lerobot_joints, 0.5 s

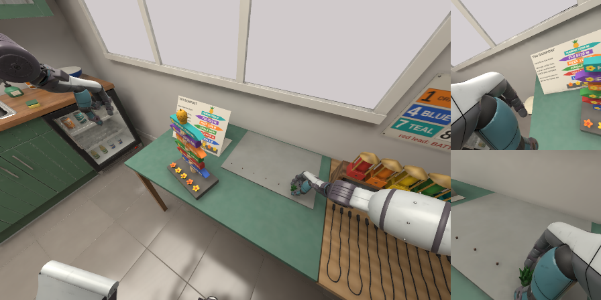R joints 71 64 -98 106 27 -25 90, 620 -251 37, 1 43 -90, 100 -5 -1, 23, tips 21 27 154, 22 88 155, 8 54 93. L joints 102 100 -81 120 76 -68 33, 510 568 438, 0 0 -100, -98 -18 0, 26, tips 22 -26 153, 22 -90 155, 9 -55 93. Torso joints 550. Base. Head 12 46. Camera 132 17 751, 68 15 -71, 22 -98 0
{"right_j1.pos": 71.2, "right_j2.pos": 63.7, "right_j3.pos": -98.0, "right_j4.pos": 105.5, "right_j5.pos": 27.5, "right_j6.pos": -24.6, "right_j7.pos": 90.5, "right_grip.pos": 20, "right_thumb_x.pos": 21.3, "right_thumb_y.pos": 27.4, "right_thumb_z.pos": 153.6, "right_index_x.pos": 22.0, "right_index_y.pos": 88.4, "right_index_z.pos": 155.2, "right_middle_x.pos": 8.4, "right_middle_y.pos": 54.2, "right_middle_z.pos": 92.9, "left_j1.pos": 102.4, "left_j2.pos": 99.9, "left_j3.pos": -80.8, "left_j4.pos": 120.2, "left_j5.pos": 75.7, "left_j6.pos": -67.5, "left_j7.pos": 33.4, "left_grip.pos": 22, "left_thumb_x.pos": 21.5, "left_thumb_y.pos": -26.2, "left_thumb_z.pos": 152.9, "left_index_x.pos": 22.2, "left_index_y.pos": -90.4, "left_index_z.pos": 154.9, "left_middle_x.pos": 8.6, "left_middle_y.pos": -54.5, "left_middle_z.pos": 92.6, "t1.pos": 549.7, "forward.pos": 0.0, "left.pos": 0.0, "turn_left.pos": 0.0, "pan.pos": 12.5, "tilt.pos": 45.6}

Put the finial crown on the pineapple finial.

{"right_j1.pos": 70.9, "right_j2.pos": 63.7, "right_j3.pos": -97.9, "right_j4.pos": 105.3, "right_j5.pos": 27.2, "right_j6.pos": -24.3, "right_j7.pos": 90.5, "right_grip.pos": 8, "right_thumb_x.pos": 21.4, "right_thumb_y.pos": 37.7, "right_thumb_z.pos": 153.7, "right_index_x.pos": 23.8, "right_index_y.pos": 77.6, "right_index_z.pos": 155.2, "right_middle_x.pos": 8.3, "right_middle_y.pos": 54.6, "right_middle_z.pos": 93.5, "left_j1.pos": 102.4, "left_j2.pos": 99.9, "left_j3.pos": -80.8, "left_j4.pos": 120.2, "left_j5.pos": 75.7, "left_j6.pos": -67.5, "left_j7.pos": 33.3, "left_grip.pos": 22, "left_thumb_x.pos": 22.0, "left_thumb_y.pos": -26.1, "left_thumb_z.pos": 153.0, "left_index_x.pos": 22.3, "left_index_y.pos": -90.5, "left_index_z.pos": 154.5, "left_middle_x.pos": 8.6, "left_middle_y.pos": -54.7, "left_middle_z.pos": 92.7, "t1.pos": 549.7, "forward.pos": 0.0, "left.pos": 0.0, "turn_left.pos": 0.0, "pan.pos": 12.4, "tilt.pos": 45.6}
